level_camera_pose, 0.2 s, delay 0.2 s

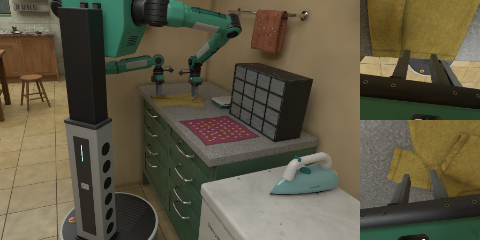R 118 515 1692, 4 99 -10, -34 11 93, 36. L -111 516 1703, 4 99 -10, 34 -11 -94, 36. Base. Camera 1485, 2 38 93, 100 -5 0
R530629673504599490466511593036 L472629676504599490534489406036 B500500500

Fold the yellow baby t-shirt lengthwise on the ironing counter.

R530626672503600491466509594036 L473627674503600491534491406036
